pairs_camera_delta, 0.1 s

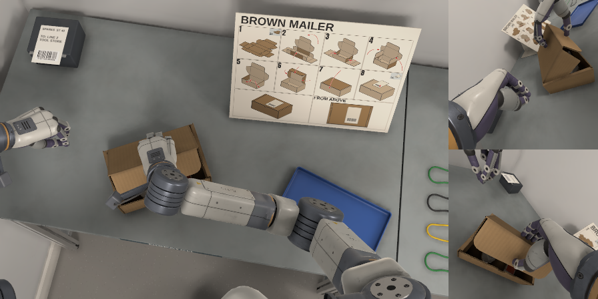R -160 34 1150, -2 24 97, -31 -92 22, 58, tips 15 10 124, 21 83 125, 4 83 125, -13 83 121, -27 85 109. L -376 -20 1164, 19 22 96, -81 58 3, 0, tips 15 -43 124, 24 -50 126, 6 -51 125, -10 -41 60, -21 -40 55. Camera 1245, -1 -33 -94

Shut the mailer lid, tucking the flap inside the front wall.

R: position x=+1 y=+7 z=+14 rotation rx=+3.5 ry=-1.0 rz=+0.3 grip=-3 thumb thumb_x=+1 thumb_y=+3 thumb_z=+0 index index_x=+0 index_y=+0 index_z=+0 middle middle_x=+0 middle_y=+0 middle_z=+0 ring ring_x=+0 ring_y=+0 ring_z=+0 little little_x=+0 little_y=+0 little_z=+0 | L: position x=+0 y=+0 z=+0 thumb thumb_x=+0 thumb_y=-3 thumb_z=-1 index index_x=-1 index_y=+2 index_z=-1 middle middle_x=+1 middle_y=+2 middle_z=+0 ring ring_x=+0 ring_y=+0 ring_z=+0 little little_x=+0 little_y=+0 little_z=+0
